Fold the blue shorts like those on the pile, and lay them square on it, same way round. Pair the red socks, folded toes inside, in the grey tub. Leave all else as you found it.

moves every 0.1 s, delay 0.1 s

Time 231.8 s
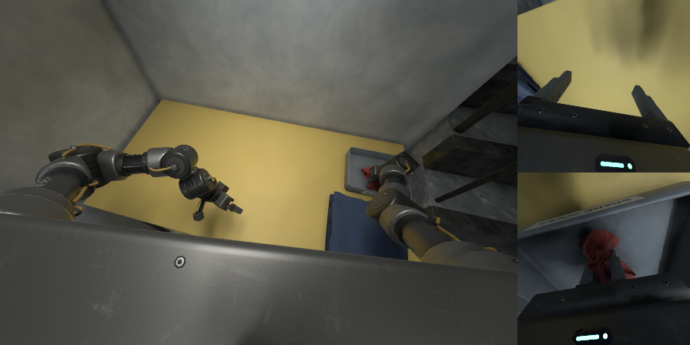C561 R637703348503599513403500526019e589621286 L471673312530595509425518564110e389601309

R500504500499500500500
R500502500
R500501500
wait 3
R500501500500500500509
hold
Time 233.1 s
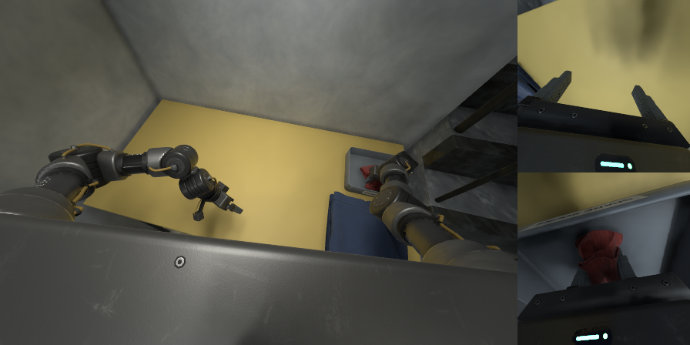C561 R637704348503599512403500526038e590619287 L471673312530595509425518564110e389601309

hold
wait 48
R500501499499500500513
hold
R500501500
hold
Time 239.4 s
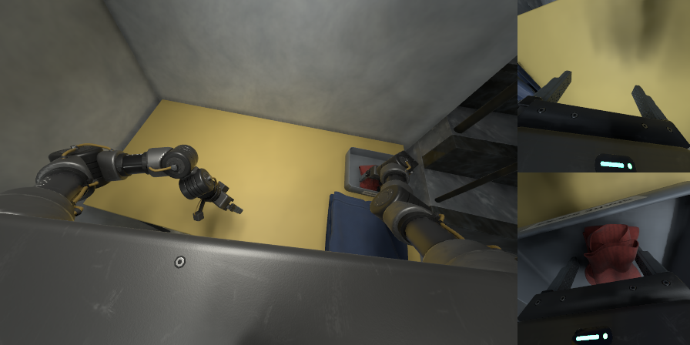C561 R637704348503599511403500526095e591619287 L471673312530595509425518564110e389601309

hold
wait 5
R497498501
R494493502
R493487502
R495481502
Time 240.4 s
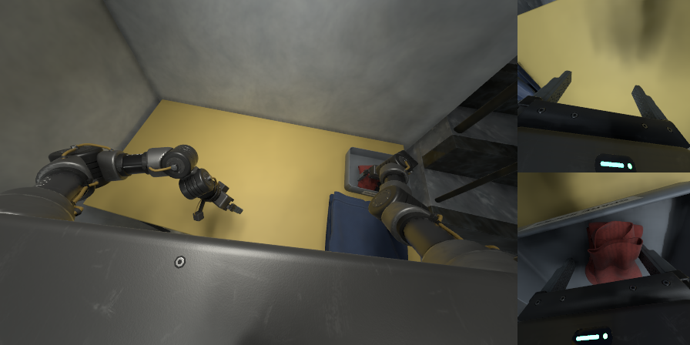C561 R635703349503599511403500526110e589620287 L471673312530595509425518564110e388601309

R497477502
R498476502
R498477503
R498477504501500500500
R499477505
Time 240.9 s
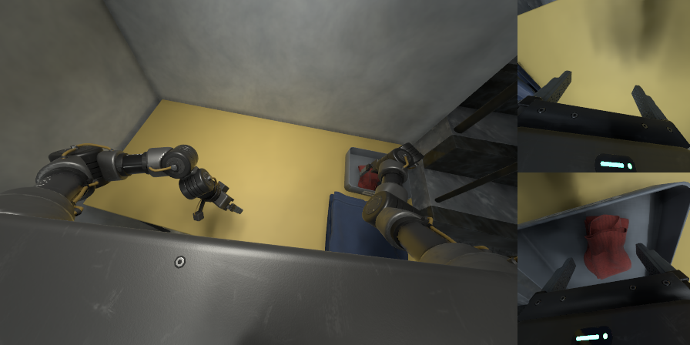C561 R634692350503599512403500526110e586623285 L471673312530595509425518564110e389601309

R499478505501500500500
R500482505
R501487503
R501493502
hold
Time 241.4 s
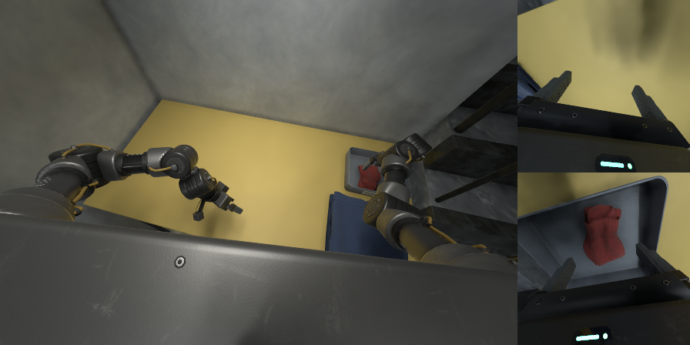C561 R633683352504599513403500526110e587623284 L471673312530595509425518564110e389601309

hold
hold
R499501499500500500460
R498503498499500500460
R497506496499500500460
R497509496499500500460
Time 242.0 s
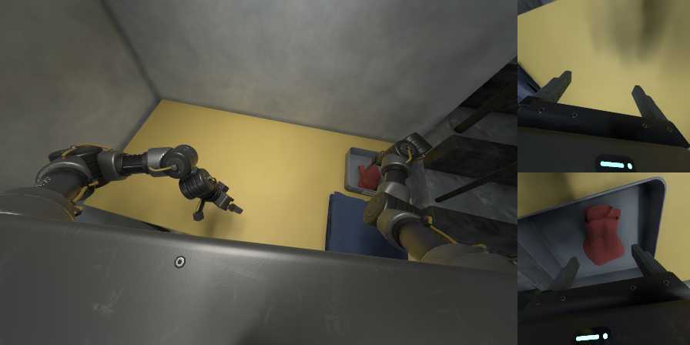C561 R633683352503599512403500526088e587623284 L471673312530595509425518564110e389601309

R497511496499500501460
R498511496498500501460
R499510496498500500464
R499511496
R498511496499500500500
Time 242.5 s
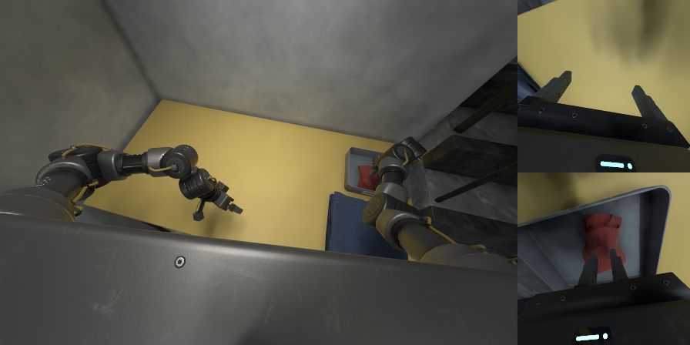C561 R632688350503599510403500526016e586623284 L471673312530595509425518564110e389601309

R498512496499500501500
R499511498
R500511499
R500512500
R500512500
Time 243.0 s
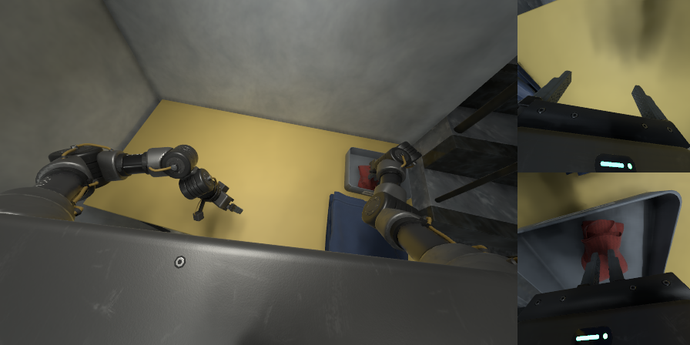C561 R631694349502600509403500526016e586623284 L471673312530595509425518564110e389601309

R499511500
R499511500
R499510500
R500509500
R501507500
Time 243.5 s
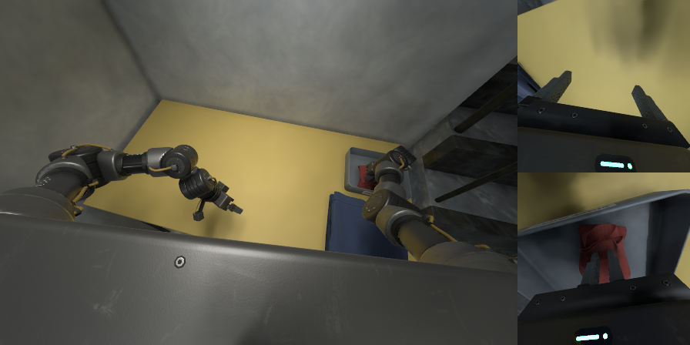C561 R631700349502600509403500526016e586622286 L471673312530595509425518564110e389601309

R501505500
R501503500
hold
R500502500
hold
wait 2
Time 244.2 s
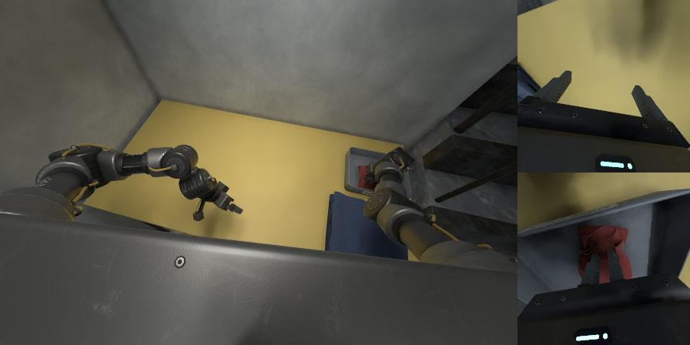C561 R631701349502600509403500526016e587621287 L471673312530595509425518564110e389601309

R500501499
R500500500500500500508
R500500500
R500500500
hold
R500500499500500500508
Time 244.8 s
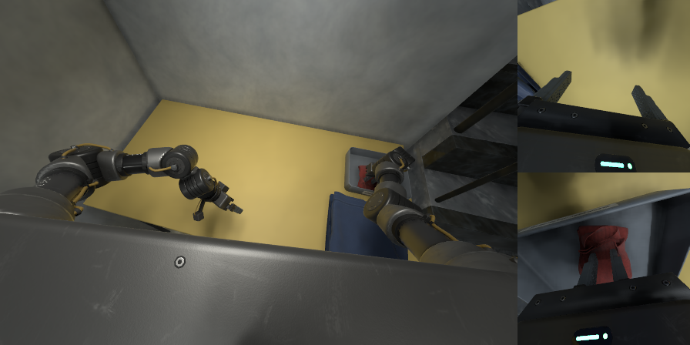C561 R631701349502600509404500526023e587621286 L471673312530595509425518564110e389601309

hold
R500501500500500500509
hold
R500500500500500500508
R500500500
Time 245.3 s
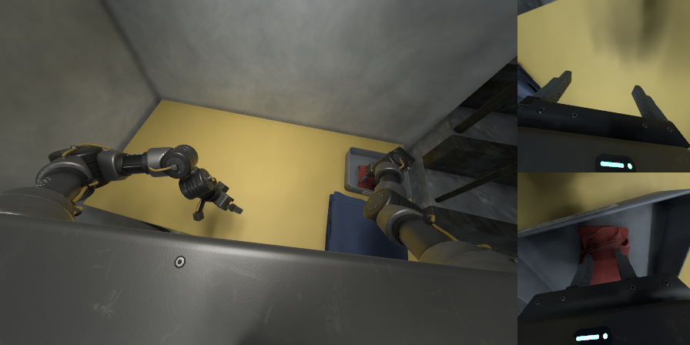C561 R631701349502600509404500526046e587621286 L471673312530595509425518564110e389601309

R500501500500500500506
hold
R500500500
R500500500
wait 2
R500496500
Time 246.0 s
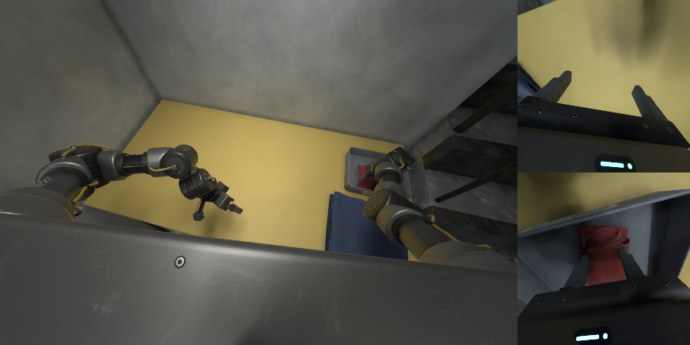C561 R631701349502600509404500526054e587621286 L471673312530595509425518564110e389601309

R500490500
R500484500
R500479500
R500476500501500499500
R499476500502500499500e495506494
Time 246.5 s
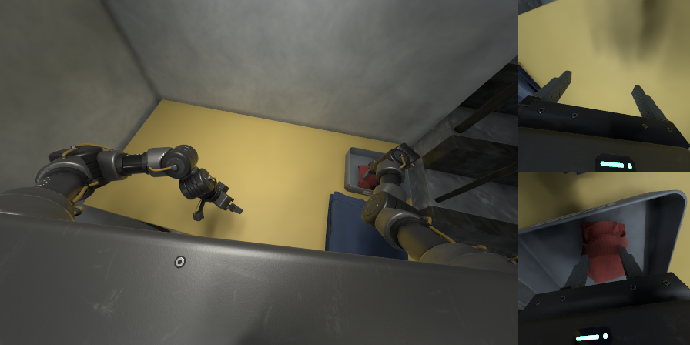C561 R631694349502600509404500526054e586623284 L471673312530595509425518564110e389601309

R498477500504500499500
R498477501505500499500
R499481500504500499500
R500486500503500499500
R500493500
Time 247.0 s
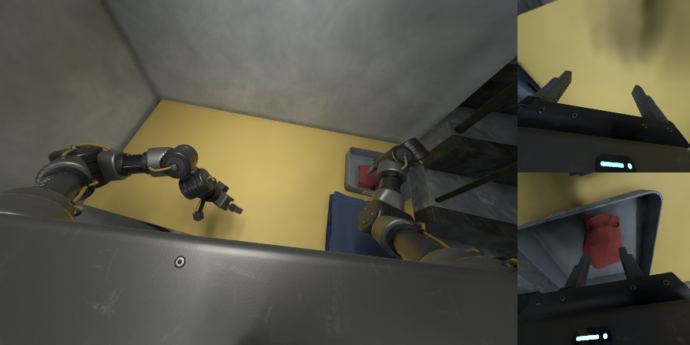C561 R631683349504599516404500526054e583627280 L471673312530595509425518564110e389601309

hold
R500500500
hold
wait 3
R501500500
hold
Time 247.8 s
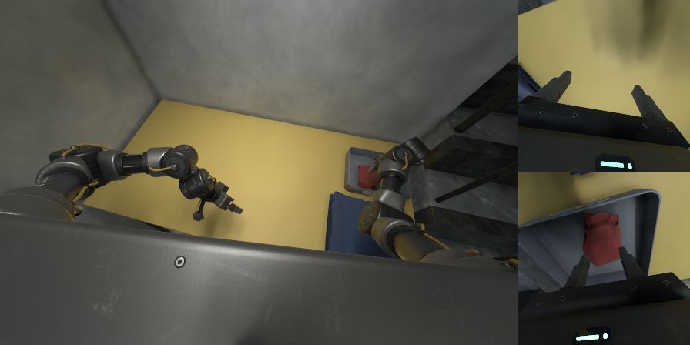C561 R631682349505599516404500526054e583627280 L471673312530595509425518564110e389601309

hold
hold
R498493499502500500512
R496486498504500499539
R492477496507500498500
R488472494509500498540
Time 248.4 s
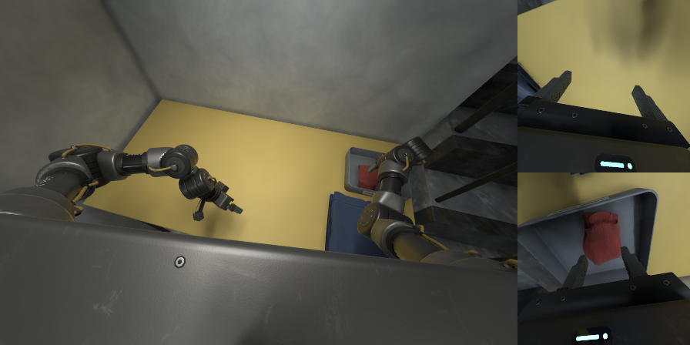C561 R630679349505598519404500526067e583628278 L471673312530595509425518564110e388601309

R483471491509500498528
R479474489508500498500
R473479487508500498500
R469482485507500498500
R465484483506500499500
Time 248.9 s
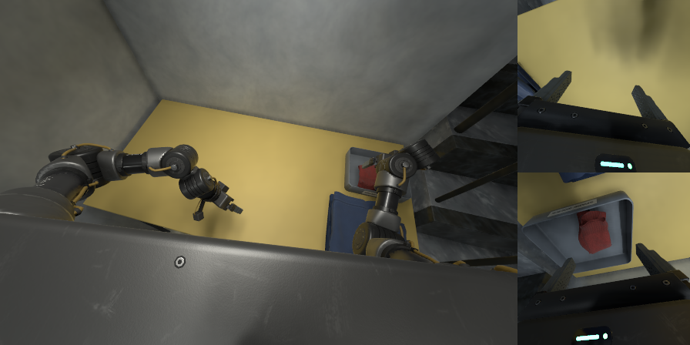C561 R621666344509594533404500526110e578635265 L471673312530595509425518564110e389601309

R463485481505500499500
R460487479505500499500
R459489479505500499500
R458492480504500500500e522501465
R458495480503500500500e529497470
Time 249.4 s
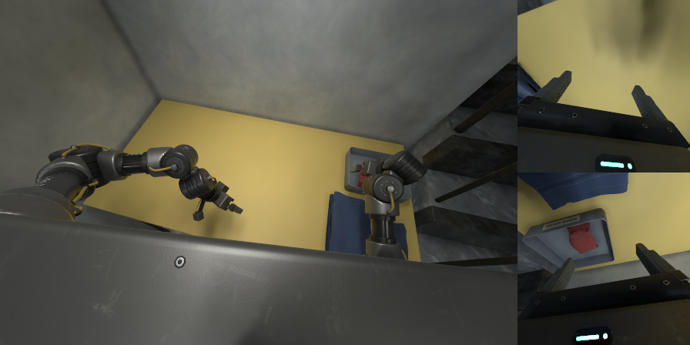C561 R602659335512590542404501527110e581640247 L471673312530595509425518564110e389601309

R459497481503500500500e534494475
R459499483503499500500
R460499484503499500500
R459500484503499500500
R458500484503500500500
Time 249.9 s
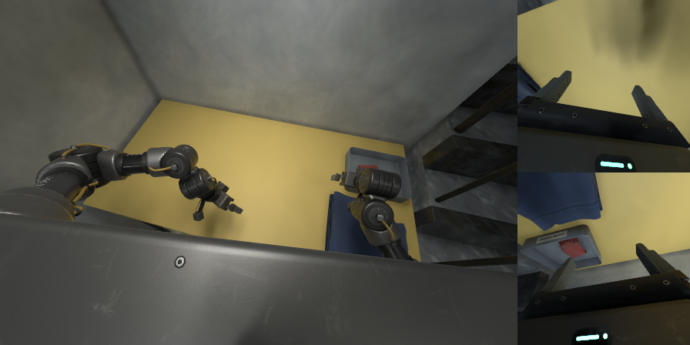C561 R582657326513587547404500526110e600636236 L471673312530595509425518564110e389601309

R457500484502500500500
R458500484
R458500485501499501500
R461500486
R466500488501500500500
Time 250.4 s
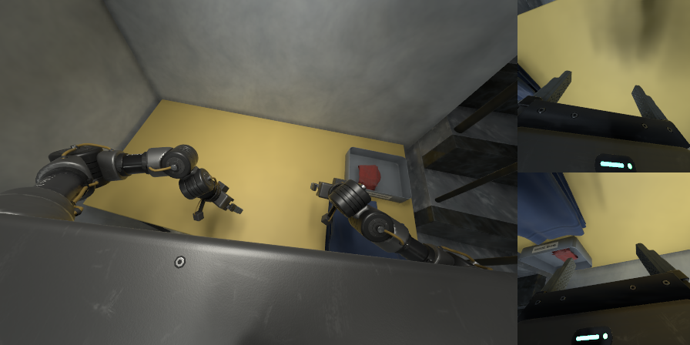C561 R561657318514585550404500527110e616626247 L471673312530595509425518564110e388601309

R473500491
R481500494
R490500497
hold
hold
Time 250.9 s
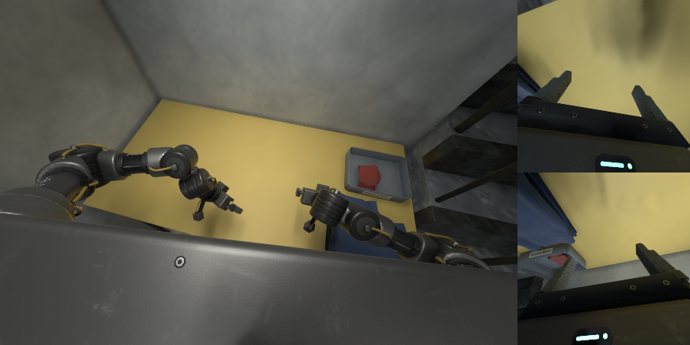C561 R549657314514585551404500527110e611626256 L471673312530595509425518564110e389601309

hold
hold
hold
hold
hold
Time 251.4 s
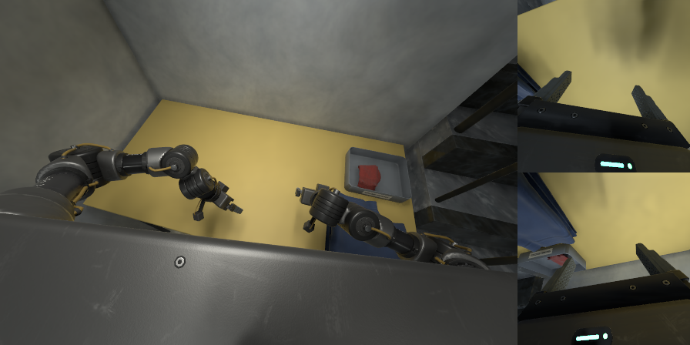C561 R549657314514585551404500527110e611627256 L471673312530595509425518564110e389601309

hold
hold
hold
hold
